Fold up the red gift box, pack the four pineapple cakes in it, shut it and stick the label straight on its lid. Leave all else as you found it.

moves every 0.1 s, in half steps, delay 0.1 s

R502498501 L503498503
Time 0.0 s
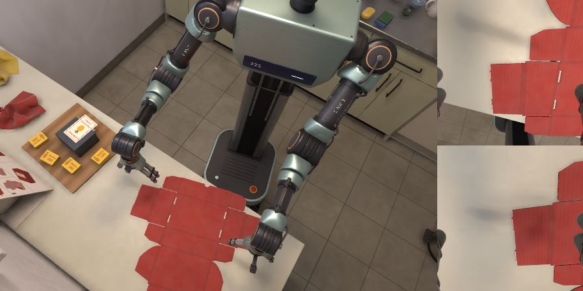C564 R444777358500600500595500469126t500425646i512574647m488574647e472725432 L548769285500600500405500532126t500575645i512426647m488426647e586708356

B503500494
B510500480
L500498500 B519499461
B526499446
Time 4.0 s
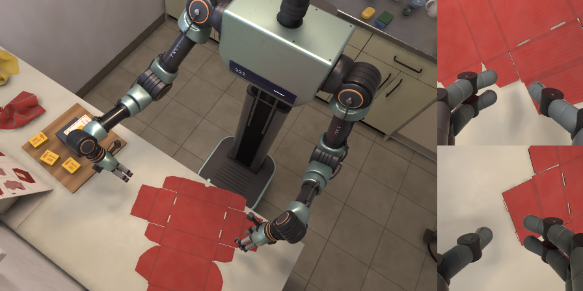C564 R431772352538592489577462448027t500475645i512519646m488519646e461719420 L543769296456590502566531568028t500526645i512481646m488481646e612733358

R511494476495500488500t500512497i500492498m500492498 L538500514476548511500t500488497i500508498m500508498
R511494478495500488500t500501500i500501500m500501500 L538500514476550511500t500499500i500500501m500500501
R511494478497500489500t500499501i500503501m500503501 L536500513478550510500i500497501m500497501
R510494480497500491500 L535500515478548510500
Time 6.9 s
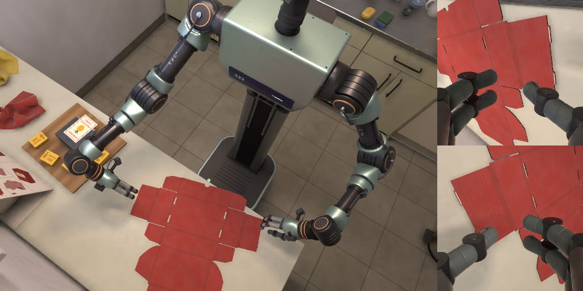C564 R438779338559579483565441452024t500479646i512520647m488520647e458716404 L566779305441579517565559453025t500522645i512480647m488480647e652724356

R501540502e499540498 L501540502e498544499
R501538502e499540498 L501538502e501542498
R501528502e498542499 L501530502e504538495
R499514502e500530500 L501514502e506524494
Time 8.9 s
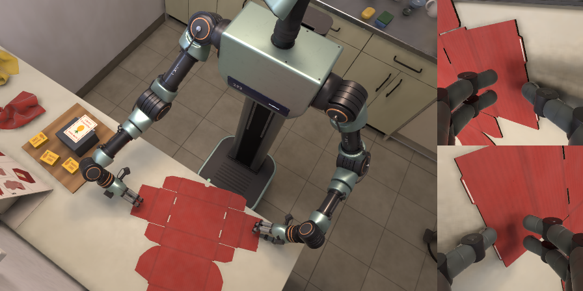C564 R440800335555579474566440455026t500477645i512520647m488520647e460731405 L563801305442580516566557451024t500521644i512480647m488480647e642744360

Rt500500501 Lt500503502
hold
hold
R513506506504500495500t500501501 L485504493503502503500t500503502
R514504510 L481502480505502504500t500503503
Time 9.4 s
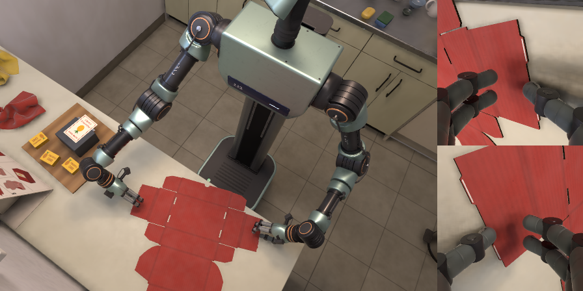C564 R440800335555580475566440455026t500477645i512520647m488520647e461731405 L563801305442580516566557451025t500521645i512480647m488480647e642744360

R516506517504500495500 L474502461508504502500
R518506524t500502501 L468502446513504500500
R518508529497502497500t500503501 L464504441513504498500
R520506529492504500500 L462504440513506498500
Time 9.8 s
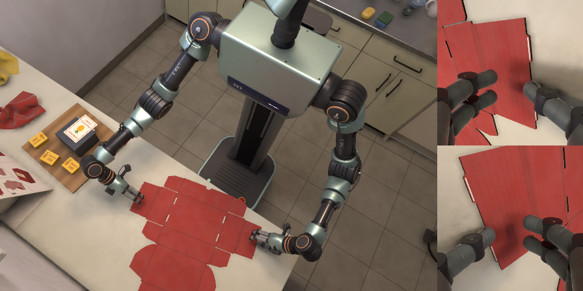C564 R441800339555580476566441454027t500477646i512520647m488520647e461734408 L559800296444580522566559453026t500522646i512480647m488480647e633746352

R524506530489504501500t500503500 L461504442513506498500t500502501
R527506527489504501500 L460504446511504497500
R525506520492502500500 L465504458509504497500
R523504515494502498500t500503499 L471504470507504498500
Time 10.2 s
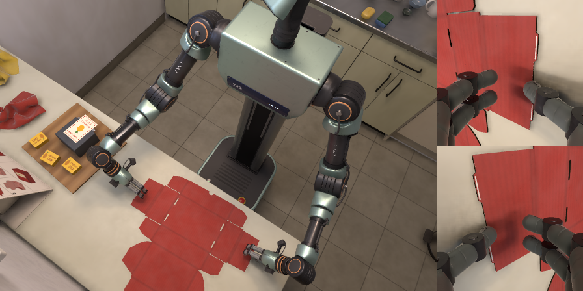C564 R443800345551580469567440456025t500478646i512520647m488520647e465741421 L552800283448580530566560456026t500523646i512480647m488480647e617744339

L481504488
Lt500499500
hold
L493506504
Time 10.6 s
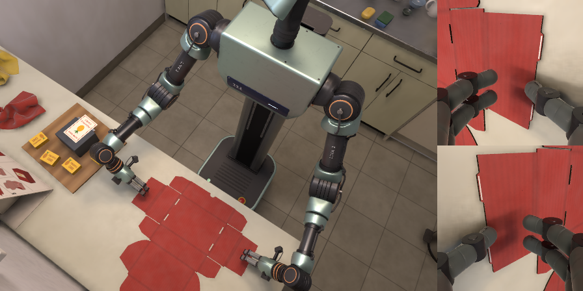C564 R444800346551580467567440457025t500478646i512520647m488520647e467743425 L550800280450580532567560456027t500524646i512480647m488480647e611742334

hold
Lt500499500
Lt500498500
L494502506
R511496497t500504499 L493496508t500498499
R514486496 L491488510503498503500
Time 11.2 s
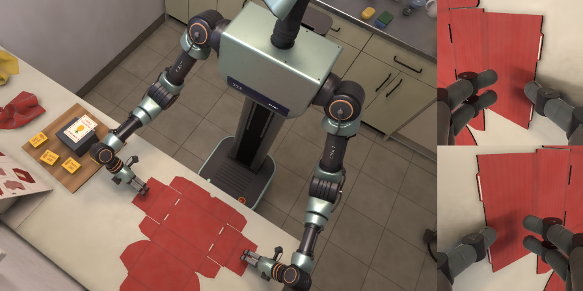C564 R444800346551580467567440457026t500478646i512520647m488520647e466743425 L550800280449580532567560456027t500523646i512480647m488480647e611742334

R516478496 L491480510t500496499
R516474496497498497500 L493472510t500493499
R516472495t500508498 L490470512t500490498
R517470493t500510498 L488470513t500489498
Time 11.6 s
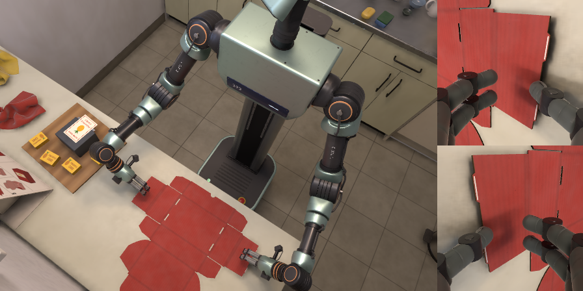C564 R446796346551580467567439457030t500474646i512520647m488520647e467744426 L549796281449580532567560457032t500529647i512480647m488480647e612743334

R520468489t500511498 L483470516t500487497
R525468487t500512497 L478470518t500486497
R531470482t500512497 L471470520t500485496
R538472478t500513497 L465474525t500485496
